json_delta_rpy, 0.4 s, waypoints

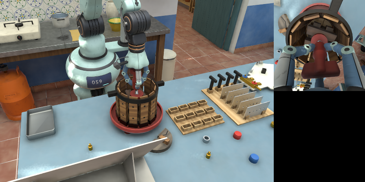R 449 82 190, 1 0 -100, -98 21 -1, 23, tips 0 -19 143, 18 10 143, -16 10 143. Base. Camera 1129 -180 687, -75 29 -59, 36 93 1

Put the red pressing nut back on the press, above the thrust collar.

{"arm": {"position": {"x": -0.5, "y": -0.8, "z": -7.3}, "rotation": {"roll": -0.1, "pitch": 0.0, "yaw": 0.0}, "grip": 0.06, "thumb": {"thumb_x": 0.0, "thumb_y": 22.8, "thumb_z": -13.0}, "index": {"index_x": -34.6, "index_y": -17.3, "index_z": -27.0}, "middle": {"middle_x": 31.6, "middle_y": -14.3, "middle_z": -22.8}}}
